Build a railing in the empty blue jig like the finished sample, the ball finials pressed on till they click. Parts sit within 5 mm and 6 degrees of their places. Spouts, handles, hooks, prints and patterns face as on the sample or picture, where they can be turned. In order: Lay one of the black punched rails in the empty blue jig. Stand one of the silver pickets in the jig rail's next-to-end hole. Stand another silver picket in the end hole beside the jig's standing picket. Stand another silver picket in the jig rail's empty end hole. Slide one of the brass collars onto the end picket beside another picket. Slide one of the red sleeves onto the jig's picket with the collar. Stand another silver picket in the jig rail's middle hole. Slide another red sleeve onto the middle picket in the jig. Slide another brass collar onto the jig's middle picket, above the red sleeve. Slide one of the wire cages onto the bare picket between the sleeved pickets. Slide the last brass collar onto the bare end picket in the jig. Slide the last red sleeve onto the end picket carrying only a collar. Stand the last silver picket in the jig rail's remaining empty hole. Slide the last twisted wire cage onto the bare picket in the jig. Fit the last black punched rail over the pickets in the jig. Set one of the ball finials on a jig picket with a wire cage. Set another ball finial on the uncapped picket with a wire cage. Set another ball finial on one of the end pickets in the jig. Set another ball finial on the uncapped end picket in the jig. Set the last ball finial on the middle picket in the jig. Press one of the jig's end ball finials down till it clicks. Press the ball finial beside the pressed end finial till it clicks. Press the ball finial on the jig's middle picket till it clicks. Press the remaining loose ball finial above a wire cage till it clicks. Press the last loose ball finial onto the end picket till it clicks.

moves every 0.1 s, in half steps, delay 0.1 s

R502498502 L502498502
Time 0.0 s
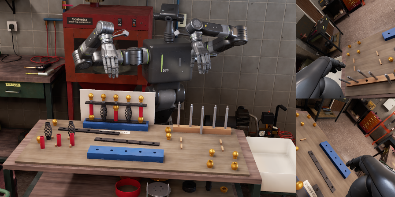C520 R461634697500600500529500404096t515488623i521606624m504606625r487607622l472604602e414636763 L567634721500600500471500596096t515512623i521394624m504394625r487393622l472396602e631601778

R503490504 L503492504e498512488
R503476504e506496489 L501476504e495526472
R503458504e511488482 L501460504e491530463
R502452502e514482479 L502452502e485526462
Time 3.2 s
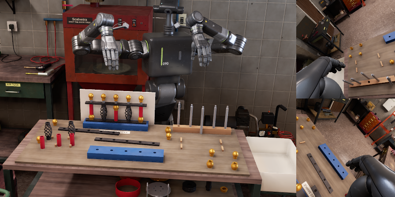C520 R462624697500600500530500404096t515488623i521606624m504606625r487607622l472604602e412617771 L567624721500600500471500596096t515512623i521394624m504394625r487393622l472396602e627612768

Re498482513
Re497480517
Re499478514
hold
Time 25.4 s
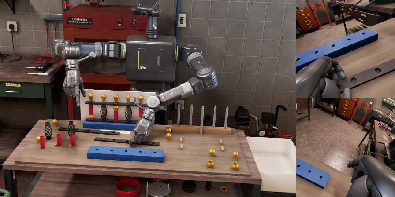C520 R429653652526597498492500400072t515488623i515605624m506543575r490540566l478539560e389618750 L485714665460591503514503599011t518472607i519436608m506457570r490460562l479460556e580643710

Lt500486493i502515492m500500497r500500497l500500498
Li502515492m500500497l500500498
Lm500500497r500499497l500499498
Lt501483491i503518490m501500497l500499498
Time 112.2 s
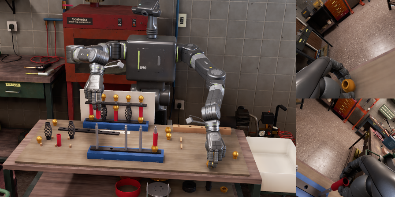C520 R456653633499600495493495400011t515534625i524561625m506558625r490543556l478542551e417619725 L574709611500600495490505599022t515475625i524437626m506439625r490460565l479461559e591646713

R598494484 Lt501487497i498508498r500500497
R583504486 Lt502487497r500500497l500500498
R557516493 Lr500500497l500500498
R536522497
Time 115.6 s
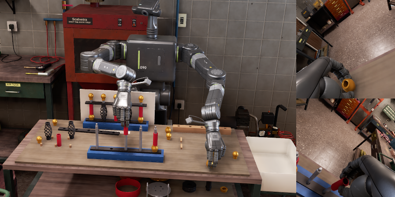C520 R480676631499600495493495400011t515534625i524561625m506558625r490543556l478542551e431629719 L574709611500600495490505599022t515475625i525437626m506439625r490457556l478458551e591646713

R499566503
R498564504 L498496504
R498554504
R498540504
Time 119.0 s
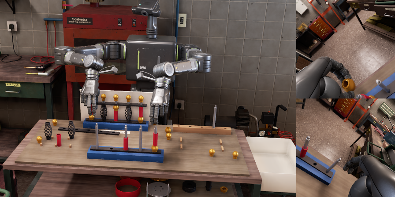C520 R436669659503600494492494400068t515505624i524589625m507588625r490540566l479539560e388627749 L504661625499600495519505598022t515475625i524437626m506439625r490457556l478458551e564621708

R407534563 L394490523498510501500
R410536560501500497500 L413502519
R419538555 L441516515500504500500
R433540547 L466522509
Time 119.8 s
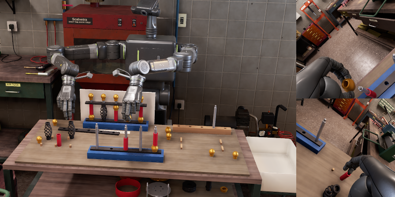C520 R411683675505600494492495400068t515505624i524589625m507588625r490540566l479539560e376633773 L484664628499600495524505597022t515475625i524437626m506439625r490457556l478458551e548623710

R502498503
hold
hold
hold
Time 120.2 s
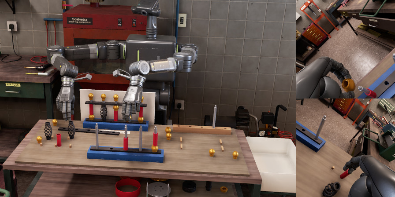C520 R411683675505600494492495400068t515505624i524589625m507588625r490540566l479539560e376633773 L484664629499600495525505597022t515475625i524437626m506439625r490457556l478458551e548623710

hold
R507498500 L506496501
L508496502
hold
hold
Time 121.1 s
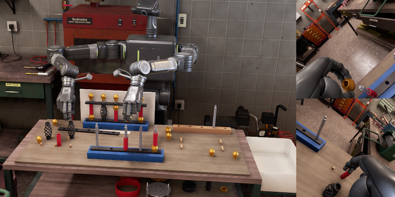C520 R412685675505600494492495400066t515507624i524588625m507587625r490540566l479539560e376634773 L484665629499600495524505597022t515474624i524437626m506439625r490457556l478458551e548624710

R503554501t500505500i500495500m500495500 L487510510
R501556502t500504500i500495500m500495500 L494510506
R502554503t500504500i500495500m500495500 L499512506
R503548501t500504500i500495500m500495500e504508491 L502514503
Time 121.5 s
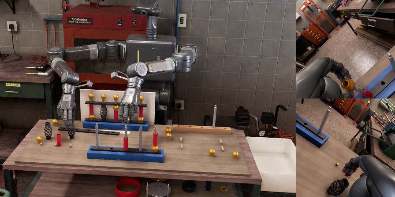C520 R412695675505600494492495400053t515513624i524581625m506581625r490540566l479539560e376637772 L481667630499600495524505597021t514474624i524437626m506439625r490457556l478458551e546624710

R504538502t500504500i500495500m500495500 L502516503
R503520501t500504500i500495500m500495500 L504518502
R501506502t500504500i500495500m500495500 L504520502
Rt500504500i500495500m500495500 L502526503
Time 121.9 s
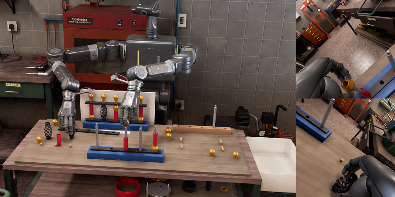C520 R412702674505600494492495400041t515518624i524574625m506574625r490540566l479539560e377637771 L481672630499600495524505597021t514474624i524437626m506439625r490457556l478458551e547626710

Rt500504500i500495500m500495500 L500534504
Rt500504500i500495500m500495500 L502542503t503487497i498510497
Rt500504500i500495500m500495500 L502546503
Rt500504500i500495500m500495500 L502542503
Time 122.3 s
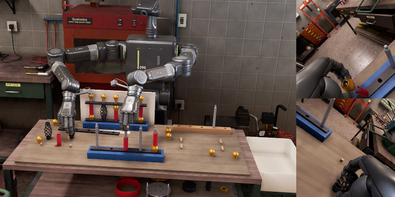C520 R412702674505600494492495400032t515522624i524569625m506569625r490540566l479539560e377637771 L481678630499600495524505597022t515474624i524437626m506439625r490457556l478458551e547631710

Rt500499500i500497500m500501500 L502532503
Rt500504499i499498499m500499499l500500499 L502518503
Rt500509498i499497498m500497498r500500498l500500498
Rt501511498i499496499m500495499r500500497l501500497
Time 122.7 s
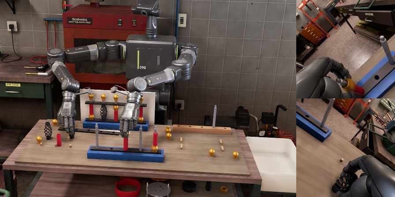C520 R412702674505600494492495400030t515522624i524567625m506568625r490540566l479539559e377637771 L481685630499600495525505597022t515475624i524437626m506439625r490457556l478458551e547633710

Rt501508499i499497499m500497499r500500497
Ri499496499m500497499r500500497l501501497
Rm500496499r500500497 Lt501493499i499505499m500502500
Rr500500497l500500498 Lt499500500i500501500m500501500
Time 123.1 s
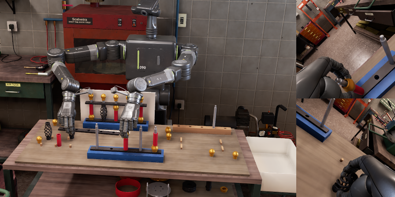C520 R412702675505600494492495400029t515523624i524567625m506567625r490540562l479539556e377637771 L481685630499600495524505597022t515475624i524437626m506439625r490457556l478458551e547633710

Rt501508498r500500497l500500498 L502494503t500501500i500499500m500499500
Rl500500498 Lt500501500i500498500m500498500
R504488502t501509498r500501497l500501498 L501484502t501501500i500497500m500497500
R504472502l500501498 L503466501t501502500i500497500m500497500
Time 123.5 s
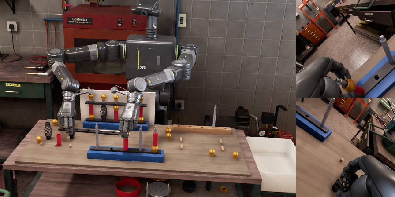C520 R412702675505600494492495400029t515523624i524567625m507567625r490540559l479540553e377637771 L481684630499600495525505597026t515477625i524435626m506437625r490457556l478458551e547633710

R510450496i500495499 L504444502t500507500i500491500m500489500r500500503l501502502
R521434489r500501499l500501499 L505428504r500501504l500501503e496458500
R544424480500498500500t501510498m499495498 L508424509t500503500m500492500r500502507l501502505
R563420468500496500500t501511498r499501499l500501499 L517428513t500499500l500501504
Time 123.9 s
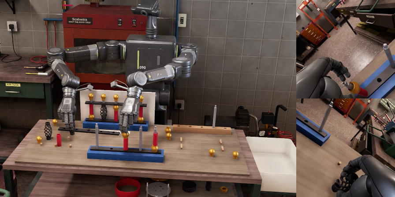C520 R414693673505600494492495400029t515523624i524567625m507567625r490541557l478541551e377635769 L481674630499600495525505597041t515483625i524426626m506427625r490458559l478459554e547626710

R576422460500494500500i499494499m500494498r499501499 L536438527501498502500r500499503
R585426452500494500500r499502499e536478426 L561444542r500500502l500500502
R590430451500494500500e541474425 L583452557502496503500r500500502
R591430450500494500500e549472420 L593456567502496503500r500501502l501500502
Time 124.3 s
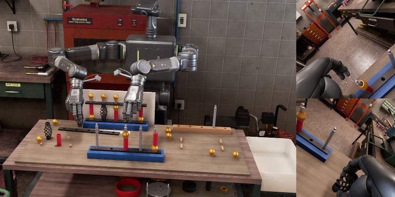C520 R428680665505600495496495400028t515524624i524567625m506566625r490543556l478542551e383631756 L488663635499600495524505597041t515481625i524425626m506425626r490459564l478460558e563619708

R591438453500494500500e551478426 L597462572503494505500
R591438450498494501500e558474426 L596464575503494505500
R593440449498492501500 L599464575505494504500r500500501
R597442447498492501500 L600466574505494504500
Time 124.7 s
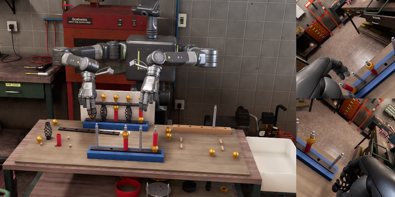C520 R445668655505600495500495400028t515524624i524567625m506566625r489543556l478542551e394626742 L506656648496600496520505598041t515481625i524425626m506425625r490460566l479460559e586615712

R597450447500494500500 L602474573506492506500
R598452446500494500500 L599476572506492506500e603494549
R598454446500494500500 L600478574506492506500e598494555
R600458445497494499500 L601478576505494504500e598496564
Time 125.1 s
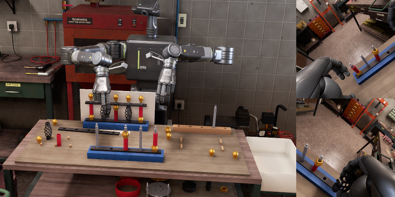C520 R463659645506600496504496400028t515524624i524567625m506566625r489543556l478542551e410622729 L524651662492600498515503599041t515481625i524425626m506425625r490460566l479460559e607614721

R600466445497494499500 L601484576503494505500
R600474445497494499500 L599486575503494505500
R593486449e611486462 L600492577505494504500
R579498456498496501500 L599496575505494504500
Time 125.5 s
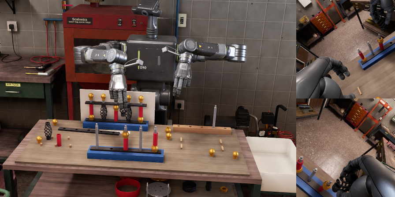C520 R484653632506600496509495401028t515524624i524567625m506566625r489543556l478542551e430619720 L545648677488599499510502599041t515481625i524425626m506425625r490460566l479460559e625616735

R557510467 L595504573e577526593
R537518479 L583512566502496503500e565520594
R517520489 L563520552e549522578
L541528536e533522557
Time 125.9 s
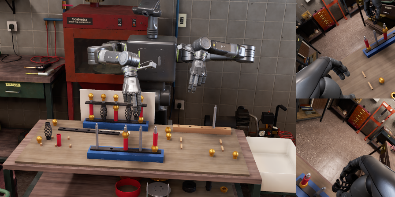C520 R493655627505600495510495401028t515524624i524567625m506566625r489543556l478542551e441620718 L561650689486599500507501600041t515481625i524425626m506425625r490460566l479460559e638620753

L522522520
L508510509
hold
R499498503
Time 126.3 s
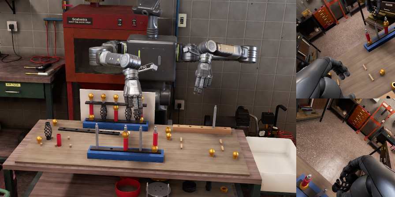C520 R493657627506600495510495401028t515524624i524567625m506566625r489543556l478542551e442620717 L565653692486599501507500600041t515481625i524425626m506425626r490460566l479460559e640623757

L498498501
hold
hold
R496496505 L497498502
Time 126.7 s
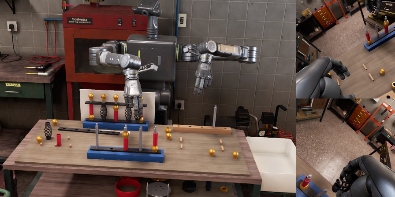C520 R494657627505600495510495401028t515524624i524567625m506566625r489543556l478542551e442620717 L565653692486599501507500600041t515481625i524425626m506425626r490460566l479460559e640623757

R493498504 L494498501
L494498501
R495498503 L494498501
hold
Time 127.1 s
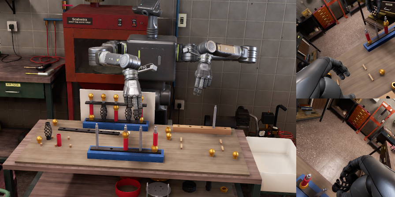C520 R493657627506600495510494401028t515524624i524567625m506566625r489543556l478542551e441620718 L565654692486599501507500600041t515481625i524425626m506425625r490460566l479460559e640622756

hold
R500498504
R507502507
R516508514
R519510516
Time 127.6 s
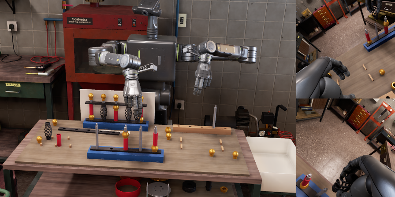C520 R494658628506600495510494401028t515524624i524567625m506566625r489543556l478542551e441620717 L565654692486599501507500600041t515481625i524425626m506425626r490460566l479460559e640622756

R518510514
R510510508
R503512505
R499516503
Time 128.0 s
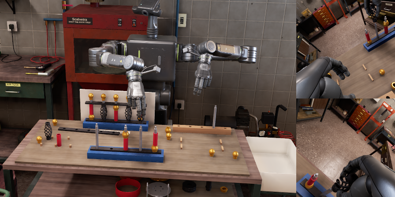C520 R497660629505600495510494401028t515524624i524567625m506566625r489543556l478542551e441622717 L565654692486599501507500600041t515481625i524425626m506425625r490460566l479460559e639622756

R498518504
R497520502
R497522502
R498530501
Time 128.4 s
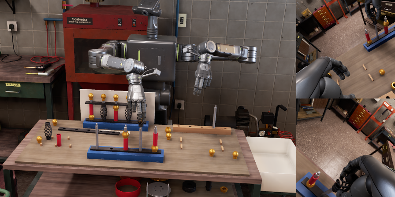C520 R497664629505600495510495401028t515524624i524567625m506566625r489543556l478542551e441624717 L564654692486599501507500600041t515481625i524425626m506425625r490460566l479460559e639622756

R498538501
R498548501
R498554501
R498562504
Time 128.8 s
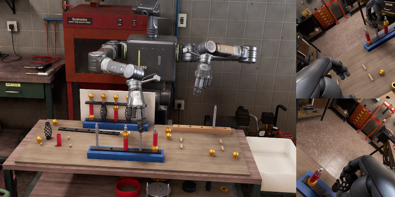C520 R497672629505600495510495401028t515524624i524567625m506566625r489543556l478542551e441629717 L565654692486599501507500600041t515481625i524425626m506425625r490460566l479460559e639622756

R498564504
R498566504
R498564501
R498554501
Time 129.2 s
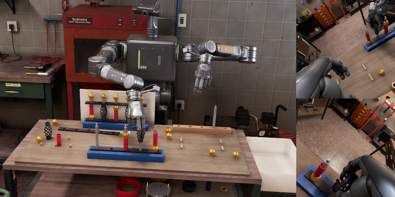C520 R497685629505600495510495401028t515524624i524567625m506566625r489543556l478542551e441636717 L564654692486599501507500600041t515481625i524425626m506425626r490460566l479460559e639622756

R498540501
R498522504
Re502498499
hold
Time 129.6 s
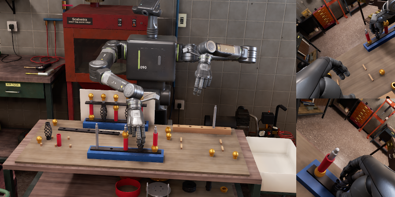C520 R497693629506600495510495401028t515524624i524567625m506566625r489543556l478542551e441639717 L565654692486599501507500600041t515481625i524425626m506425625r490460566l479460559e639622756

hold
hold
Rt500506499i499497499m500498499
R498494501t499500500i500499500m500499500
R499492503t500499500i500501500m500501500
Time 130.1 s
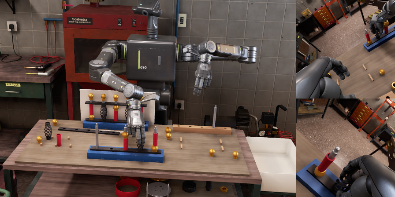C520 R497692629505600495510495401029t515523624i524567625m506567625r489543556l478542551e441638717 L565654692486599501507500600041t515481625i524425626m506425626r490460566l479460559e639623756

R499488503t500499500i500502500m500502500
R499474503t501498500i500503500m500503500
R497454502t500497500i500503500m500503500
R497426502t500494500i500508500m500508500r500498504l500499503
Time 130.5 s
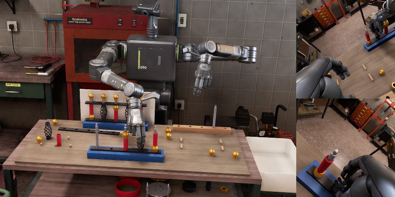C520 R497688629506600495510494401035t515520624i524570626m506569625r489543556l478542551e441636717 L565654692486599501507500600041t515481625i524425626m506425625r490460566l479460559e639623756

R498408504t500496500r500499503
R499404503t500498500r500498507l501498506
R496412505m500502500r500500504l501499504e503452498
R480424510502502499500r500500504l500500503
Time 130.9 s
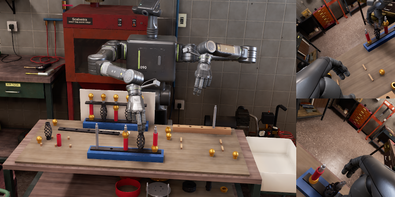C520 R497672629506600495510494401045t515517624i524577626m507576625r490541562l478540556e440628717 L565654692486599501507500600041t515481625i524425626m506425625r490460566l479460559e639623756

R460426515502506496500r500500502l500500502
R434426522505514492500r500500502
R414424528507520489500
R405434533507522489500r500500501l501500501
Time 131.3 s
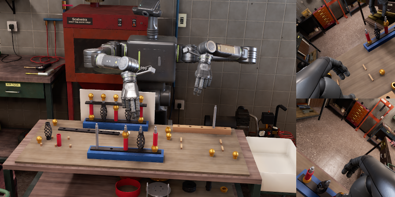C520 R487658633509600497502497400045t515517624i524577626m507577625r490541564l478540558e431621720 L565654692486599501507500600041t515481625i524425626m506425625r490460566l479460559e639623756

R408452534507520489500r500499501e428480528
R427478527e444486523
R448500518r500499501e456498520
R472510512
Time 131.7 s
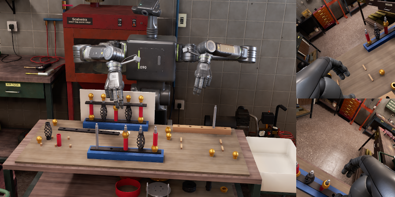C520 R473652638514599499493500400045t515517624i524577626m507577625r490540566l479540559e419619725 L564654692486599501507500600041t515481625i524425626m506425625r490460566l479460559e640623756

hold
hold
hold
R499498503500502500500 B500499500
B500492500
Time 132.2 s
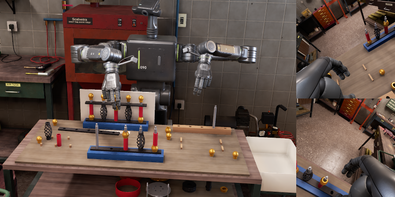C520 R471653638514599499493500400045t515517624i524577626m507577625r490540566l479540559e418619725 L565654692486599501507500600041t515481625i524425626m506425626r490460566l479460559e639623756

B499478500
B499462500
B499451500
B499446500
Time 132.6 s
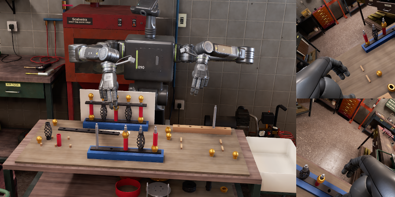C520 R462653639513599499492500400045t515517624i524577626m507577625r490540566l479540559e404619727 L555654693485599501507500600041t515481625i524425626m506425626r490460566l479460559e626622756

B498447500
B499456500
B499469500
B500485500
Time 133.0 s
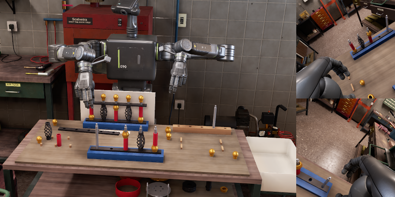C520 R438653642515599499492500400045t515517624i524577626m507577625r490540566l479540559e386619728 L531653695487599501507500600041t515481625i524425626m506425625r490460566l479460559e607623759

hold
hold
hold
hold
